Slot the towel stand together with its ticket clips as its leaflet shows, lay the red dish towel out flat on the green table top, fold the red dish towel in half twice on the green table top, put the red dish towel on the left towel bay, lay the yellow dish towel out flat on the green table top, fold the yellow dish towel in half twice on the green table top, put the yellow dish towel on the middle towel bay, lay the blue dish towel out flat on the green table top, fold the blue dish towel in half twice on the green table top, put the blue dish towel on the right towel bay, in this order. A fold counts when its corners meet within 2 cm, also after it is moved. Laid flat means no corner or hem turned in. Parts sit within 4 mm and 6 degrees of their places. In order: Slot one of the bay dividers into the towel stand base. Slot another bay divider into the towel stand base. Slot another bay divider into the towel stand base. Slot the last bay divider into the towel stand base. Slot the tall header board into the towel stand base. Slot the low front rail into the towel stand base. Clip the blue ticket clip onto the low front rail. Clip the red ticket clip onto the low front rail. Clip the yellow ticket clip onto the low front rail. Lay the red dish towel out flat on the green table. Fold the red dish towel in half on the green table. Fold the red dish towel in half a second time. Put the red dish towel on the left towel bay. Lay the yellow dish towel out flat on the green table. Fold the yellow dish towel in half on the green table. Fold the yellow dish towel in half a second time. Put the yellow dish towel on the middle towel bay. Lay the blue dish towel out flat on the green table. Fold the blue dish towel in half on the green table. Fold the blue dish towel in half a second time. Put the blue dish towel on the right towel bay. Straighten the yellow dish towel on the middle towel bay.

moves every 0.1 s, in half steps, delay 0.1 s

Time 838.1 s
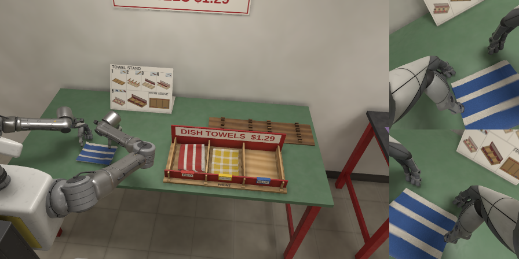C544 R386830556480594472510530595085t510501634i525602636m506601636r489602631e448765475 L347831561516592464490465407085t510500634i525399635m507398635r489398631e268749503

R502484476519480490500 L501490491510502503500
R501486478516474493500 L501490491510502503500
R504490477516472493500 L500488493510502503500
R504492477515472495500 L498490492510502503500
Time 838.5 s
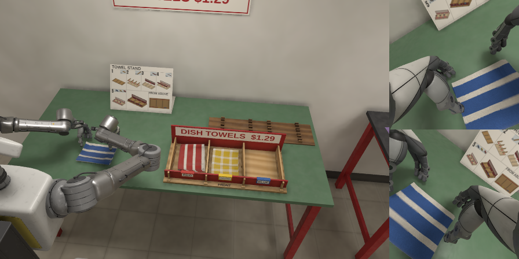C544 R387826552490598483496516599085t510501634i525602636m506601636r489602631e454765471 L347829560513594470489471405085t510500634i525399635m507398635r489398631e266748503

R504492477515470495500 L499492490510500503500
R504492477513470494500 L500494488510500503500e498500499
R504494477512470495500 L499496486510502503500e500500500
R503494479512470495500 L499500486510502503500e498502499
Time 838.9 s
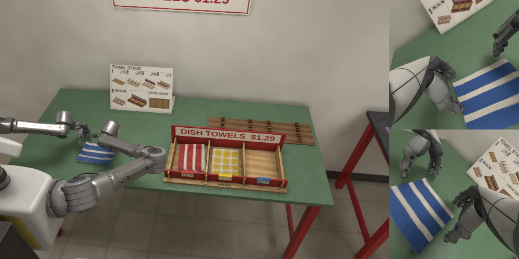C544 R388825548497600493475506597085t510501634i525602636m506601636r489602631e461765467 L347828559510597477489478403085t510500634i525399635m507398635r489398631e264748502

R502494480511470497500 L499502486510500503500
R503496483508468498500 L499500486510500503500
R501498487505468499500 L499500486510500503500
R499500490502468501500 L497500485509502505500
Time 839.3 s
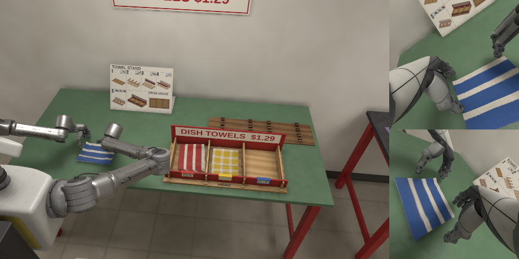C544 R389825545500600500453500588085t510501634i525602636m506601636r489602631e466762463 L347828556507598484489485402085t510500634i525399635m507398635r489398631e262748502

R499500490501468503500e509464508 L497500485509502505500
R499498490502466501500e508460509 L499500486510500503500
R499498490500466500500 L499500486510500503500
R499500490500466500500 L500500484510500503500
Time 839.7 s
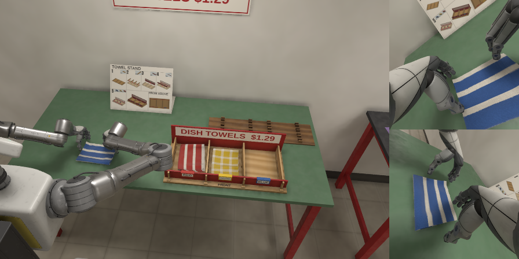C544 R389825543500600501432499574085t510501634i525602636m506601636r489602631e468756464 L347829554504600491489492401085t510500634i525399635m507398635r489398631e262750501

R498500492499466502500 L499500486510500503500
R496500491499468502500 L499500486510502503500
R497500494500468500500 L498502487507502504500
R496504495500466500500 L499504490505500503500
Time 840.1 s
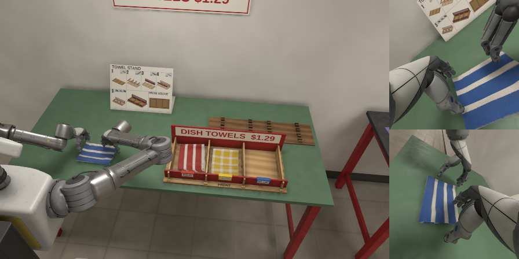C544 R389826541499600501416498555085t510501634i525601636m506601636r489602631e468748467 L347829551501600498488498401085t510500634i525399635m507398635r489398631e261752501

R493502496500466500500 L501506491
R491504495500466500500 L501506494
R490504497500466500500 L500504496503500499500
R492504498500470500500 L500504496
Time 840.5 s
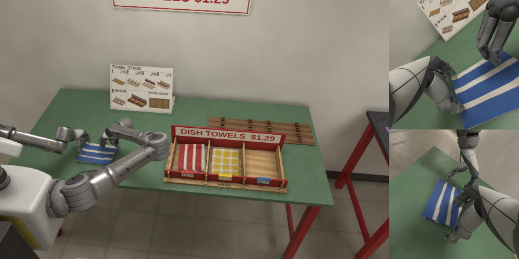C544 R387827541498600501405498532085t510501634i525601636m506601636r489602631e465746470 L347830550500600500489500401085t510500634i525399635m507398635r489398631e261753500

R492504498500472500500 L500506496
R495502497500480500500 L500504496
R498500496500488500500
R499498497500494500500
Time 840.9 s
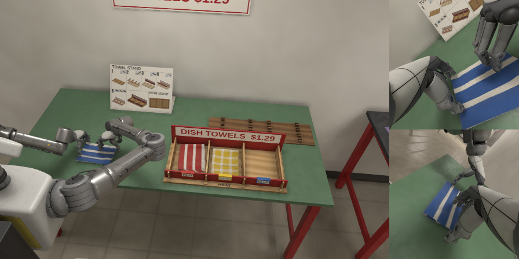C544 R386828541498600501401497515085t510501634i525601636m506601636r489602631e461749473 L347832550500600501489501401085t510500634i525399635m507398635r489398631e261755500

hold
hold
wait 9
L499500497
L499502497
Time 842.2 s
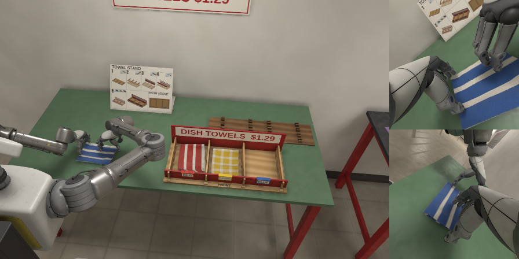C544 R386828541497600500401497513085t510501634i525601636m506601636r489602631e461749473 L347832550500600501489501401085t510500634i525399635m507398635r489398631e261755500

L498506496
L498508496
L498508496
L498508496e504502500
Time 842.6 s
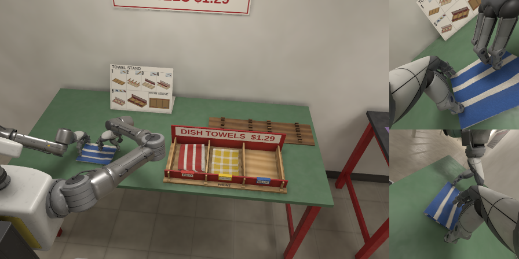C544 R386828541497600500401497513085t510501634i525601636m506601636r489602631e461749473 L347833550500600501489501401085t510500634i525399635m507398635r489398631e261756500

L498508496
L498506496
L496506495
L496506495
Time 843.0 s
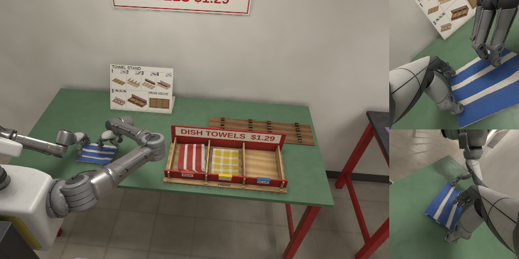C544 R386828541497600500401497513085t510501634i525601636m506601636r489602631e460749473 L347835549500600501489501401085t510500634i525399635m507398635r489398631e262756499

L496504495
L496504495
L498504496
hold
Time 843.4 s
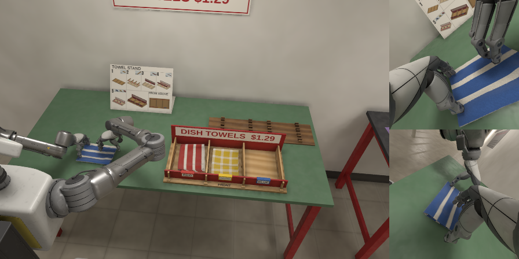C544 R386828541497600500401497513085t510501634i525601636m506601636r489602631e460749473 L346837548500600501489501401085t510500634i525399635m507398635r489398631e261757499

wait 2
L499500497
L499504497
L499506497
L498506499
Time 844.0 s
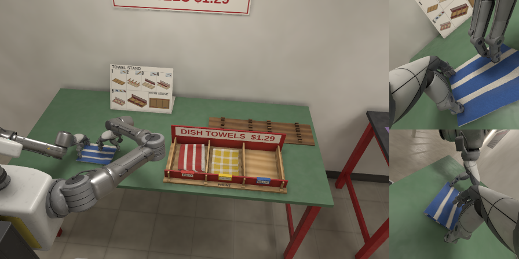C544 R386828541497600500401497513085t510501634i525601636m506601636r489602631e460749473 L346838548500600501489501401085t510500634i525399635m507398635r489398631e261758499

L498506499
L499506497
hold
hold
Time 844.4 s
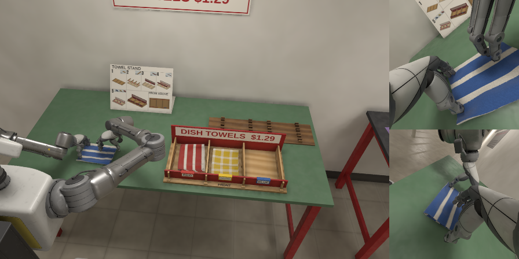C544 R386828541497600501401497513085t510501634i525601636m506601636r489602631e460749473 L346839548500600502489502401085t510500634i525399635m507398635r489398631e261759498

hold
hold
L499506497
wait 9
R498498499t500499500m500501500 L498500499t500502500i500497500m500497500r500498500
L497494498t499504500i500495500m500495500r500496500
R496498500499500497500 L497484498500502500500t499505500i500495500
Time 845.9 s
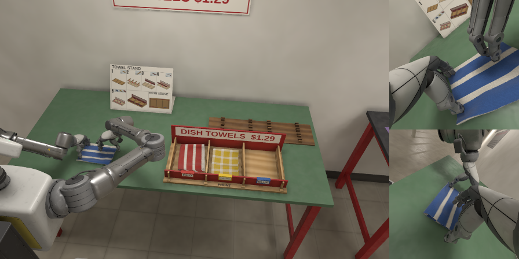C544 R386828541497600500401497513085t510500634i525601636m506602636r489602631e460750473 L346838548500600502489502401086t510500634i525397635m507398635r489397631e261759498

R491498499 L496474495i500496500m500495500
R482498499 L485466489501500498500t500501500i500500501m500499500
R475500499e480500514 L472460484502500497500t500499500i500501500m500501500
R465504501e473502519 L453460473503500495500i500502500
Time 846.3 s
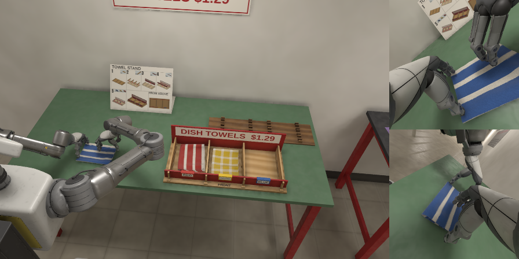C544 R383828541498600500401499513086t510500634i525601636m506602636r489602631e459749474 L344833547501600502488502401095t510505634i525393635m507393635r489394631e259757498

R457508503 L438464463506500494500t500499500
R454512504 L429472450508500493500e416486466
R461512503 L428480440511502493500e416496457
R469514501 L434488439511502493500e421502453
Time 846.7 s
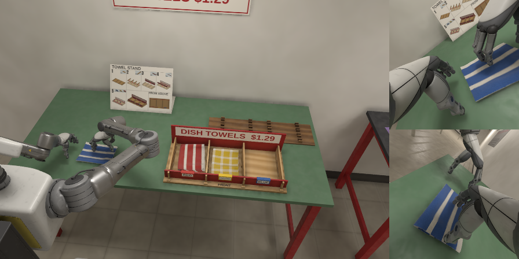C544 R375831542499600500401499513086t510500634i525601636m506602636r489602631e453750477 L331826539506599508488509401092t510503634i525395635m507394635r489394631e243753493

R475514499 L441492441509500492500e433506452
R484510500 L459496456507500495500
R491506499 L475498472504500498500
R496502500 L489500487
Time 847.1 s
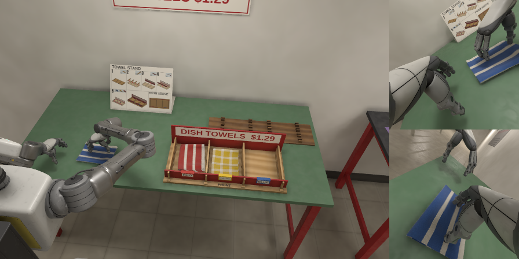C544 R370833543499600500401499513086t510500634i525601636m506602636r489602631e449752479 L321824529510598516488517402092t510503634i525395635m507394635r489394631e229754483

L496500495500500500500
hold
R502498497
hold
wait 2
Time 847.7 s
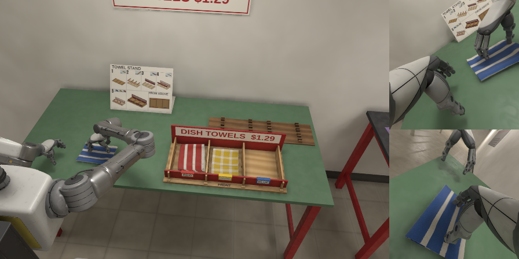C544 R369834543499600500401499513086t510500634i525601636m506602636r489602631e448753480 L319824528511598516488517402092t510503634i525395635m507394635r489394631e227754481

R502498497
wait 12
R501500498
R501502498
R499506497
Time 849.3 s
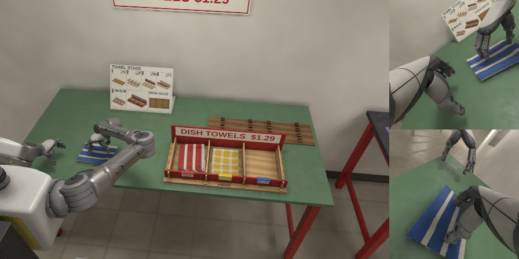C544 R370834543499600500401499513086t510500634i525601636m506602636r489602631e448753479 L319824528511598515488517402092t510503634i525395635m507394635r489394631e227754481

R499508497
R499510497500502500500
R499508497
R499506497
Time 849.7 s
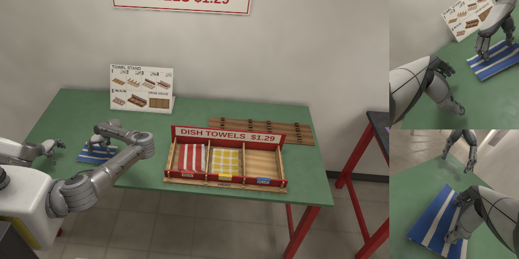C544 R369836543499600500401499514086t510500634i525601636m506602636r489602631e448754479 L319824528511598515488517402092t510503634i525395635m507394635r489394631e227754481

R501504498
hold
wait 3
R499500497
R499502497
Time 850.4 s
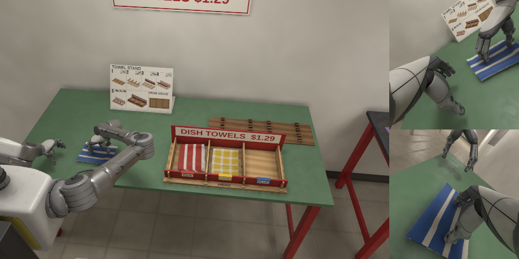C544 R369837543499600500401499514086t510500634i525601636m506602636r489602631e447755479 L319824528511598515488517402092t510503634i525395635m507394635r489394631e227754481

R500504496
R502504497
R501502498
R501502498
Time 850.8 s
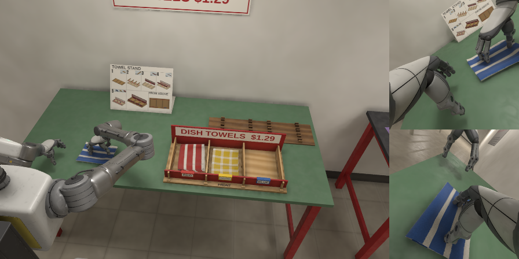C544 R369838543499600500401499514086t510500634i525601636m506602636r489602631e447756479 L319824528511598515488517402092t510503634i525395635m507394635r489394631e227754481

R501502498
R501502498
Rt500501500
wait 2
R502502497502502501500
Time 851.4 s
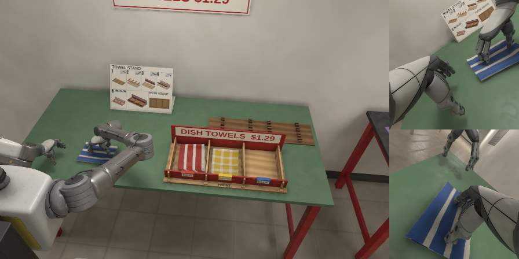C544 R369839543499600500401499514086t510499634i525601636m506602635r489602631e447756479 L319824528511598516488517402092t510503634i525395635m507394635r489394631e227754481

R503502495501504503500
R505502491499510502500
R505504487500516500500
R507502483502522501500
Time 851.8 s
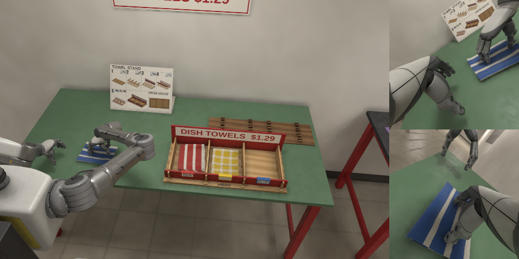C544 R370839542499600500402499519087t510500634i525601636m506603635r489602631e448756479 L319824528511598515488517402092t510503634i525395635m507394635r489394631e227754481

R509502480501526503500
R507504479499528502500
R506504478499528502500
R504504477501526503500
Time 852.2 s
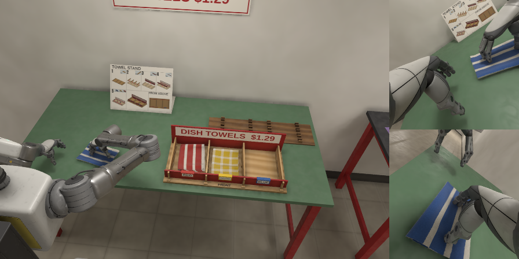C544 R371839539499600501407499536086t510500634i525602636m506603635r489602631e454754476 L319824528511598515488517402092t510503634i525395635m507394635r489394631e227754481

R504504477501526503500
R502504476499528502500
R504504477499528502500
R503504479501528503500
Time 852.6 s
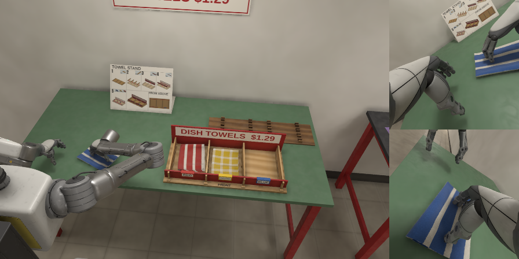C544 R371839535499600501416499554086t510500634i525601636m506603635r489602631e459760470 L319824528511598515488517402092t510503634i525395635m507394635r489394631e227754481

R500506479502528501500
R499506478502526501500
R499504478499526502500
R499504478499528502500
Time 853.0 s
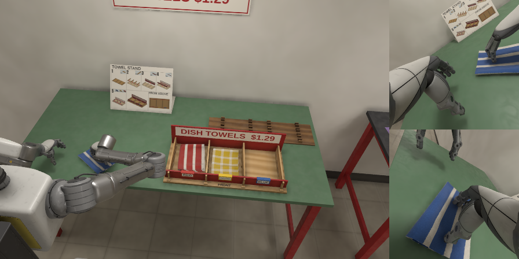C544 R371839531499600501428498569086t510500634i525601636m506603635r489602631e461769464 L319824528511598515488517402092t510503634i525395635m507394635r489394631e227754481

R496506479502528501500
R496506479502528501500
R494504478502528501500
R493506480502528501500
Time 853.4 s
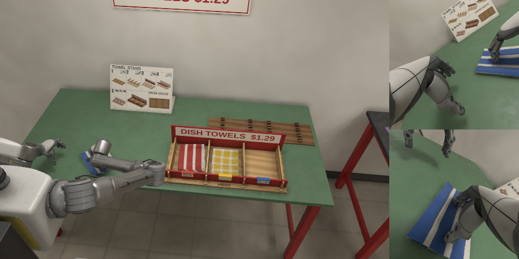C544 R371839528499600501443498582087t510500634i525601636m506603635r489602631e460778459 L319824528511598515488517402092t510503634i525395635m507394635r489394631e227754481

R493504480501528503500
R493504480499528502500
R492506482500526500500
R489504482502526501500
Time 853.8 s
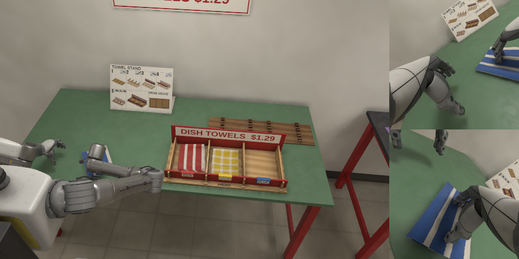C544 R369839524499600501460499592087t510500634i525602636m506603635r489602631e457785455 L319824528511598515488517402092t510503634i525395635m507394635r489394631e227754481

R489504482502528501500
R489504482502528501500
R489504482500528500500
R487504483500528500500
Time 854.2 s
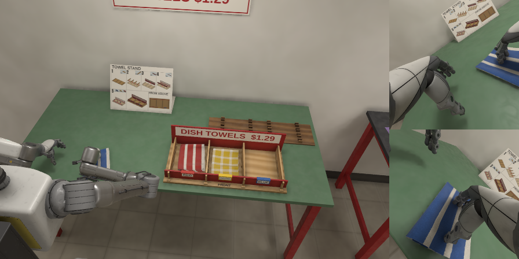C544 R367839521499600502479498598087t510500634i525601636m506603635r489602631e452792452 L319824528511598515488517402092t510503634i525395635m507394635r489394631e227754481

R486504485502528501500
R487504486503528499500
R486504485501526498500
R487504483500522500500
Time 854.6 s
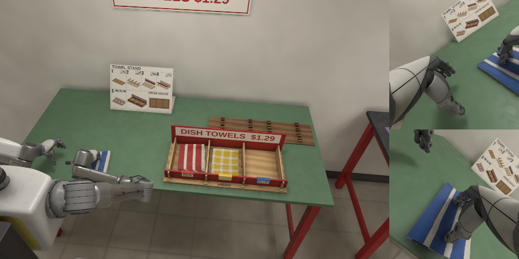C544 R365839519499600502496498600087t510500634i525602636m506603635r489602631e445798451 L319824528511598515488517402092t510503634i525395635m507394635r489394631e227754481

R489504480502518501500
R492504477502512501500
R494504474500506500500
R495504472500504500500
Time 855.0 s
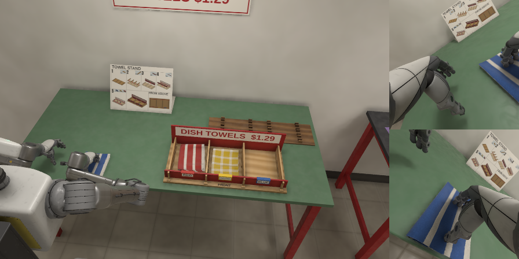C544 R362839515499600502509498600085t510501634i525602636m506603635r489602631e439802449 L319824528511598515488517402092t510503634i525395635m507394635r489394631e227754481

R497504473
R500506477
R501504482
R500504488
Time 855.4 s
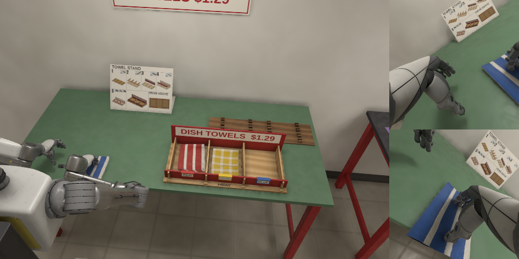C544 R361839510499600502510499599085t511502634i525601636m506603635r489602631e438804447 L319824528511598515488517402092t510503634i525395635m507394635r489394631e227754481

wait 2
R502504497
hold
R503504495
R501504494
R501504494501500498500
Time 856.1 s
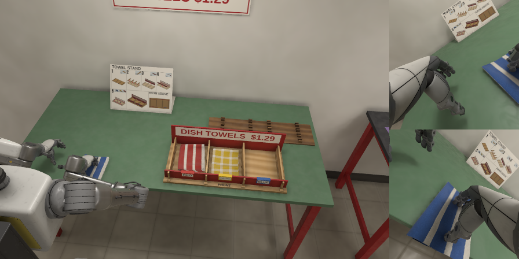C544 R361839510499600501510499599085t511501634i525601636m506603635r489602631e438805446 L319824528511598515488517402092t510503634i525395635m507394635r489394631e227754481

R501504491
R501504491
R501502491
hold
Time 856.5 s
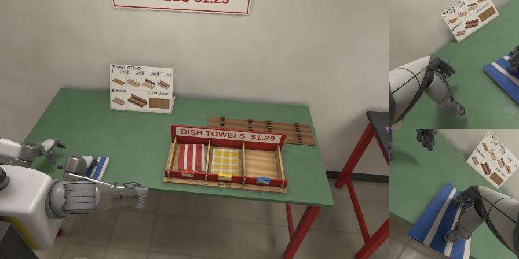C544 R361839509500600501510499599085t511501634i525601636m506603635r489602631e438805446 L319824528511598515488517402092t510503634i525395635m507394635r489394631e227754481

hold
hold
R502500497t500497500i500502500m501500500r500502500 Lt501496500i500504500m500504500r500503500
R502494497503502499500 L500498496501500498500t500495501i500503501m500502501r500504500
R506484494t500497500i500501500r500501500 L500500493502500497500t500499500i500501500m500502500r500501500
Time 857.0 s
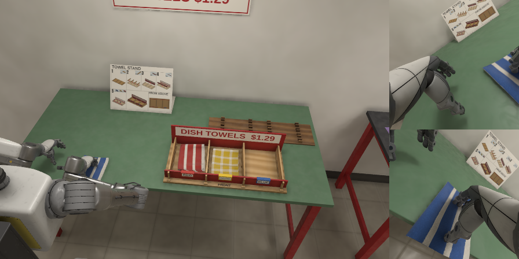C544 R361838508500600501511499599087t510500634i525603636m507603635r489603631e438805446 L319824528511598516488517402088t510501634i525397635m507396635r489395631e227754481

R508476491502500504500 L498500487501500494500t500498500i500502500m500501500r500501500
R516474484506500506500t500501500m499500500 L502502473504502493500t500492500i500505500m500503500
R525474473509500508500t500501500 L507504456507502492500t500499500i500501500m500501500
R534476462514500508500 L514508435510502490500t500502500r500501500e492538477
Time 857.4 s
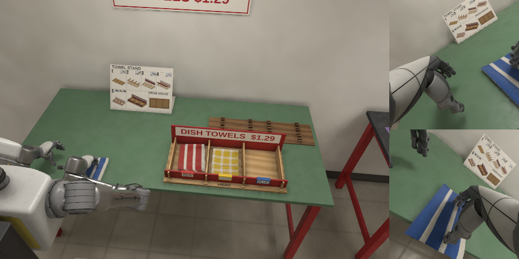C544 R364834506498600505511495599089t510498634i525603636m507603635r489604631e440805444 L320825524515597518488520403080t511496634i525400636m507398635r489397631e225756479

R541482452517500510500 L521510420513502489500e497552473
R541490448522498510500 L527514412516502488500e504568468
R539496444524498511500 L532518412518502489500e512576468
R532504444526498510500 L534522416518502489500e521578468
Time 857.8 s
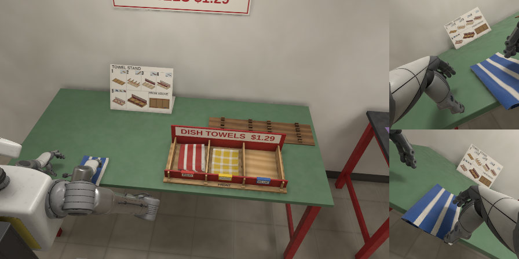C544 R371830497490598519511482598088t510499634i525603636m506603635r489604631e452806432 L325827508523593528489531405085t510500634i525399636m507398635r489398631e224767472

R527510449529496510500 L537522422519504490500e528578468
R517516454533496507500 L538522437521504491500e531572470
R508520461534496505500 L536524449521502491500e533562475
R502522469532496504500 L535524460520502493500
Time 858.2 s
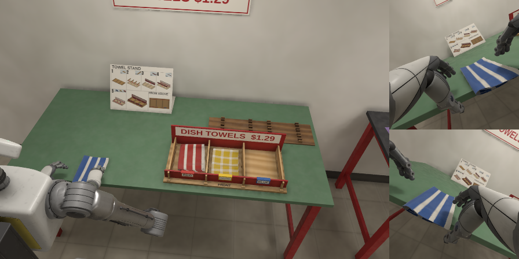C544 R376832488483590539511462592088t510499634i525603636m506603635r489604631e462806413 L333831494530586541490545411085t510500634i525399636m507398635r489398631e229783465

R500524472532496504500e511498449 L533522466520504493500
R496524475533494503500 L530520471523504492500
R496522479534494501500 L527520474524504491500
R494520487534494501500 L523518481526504492500
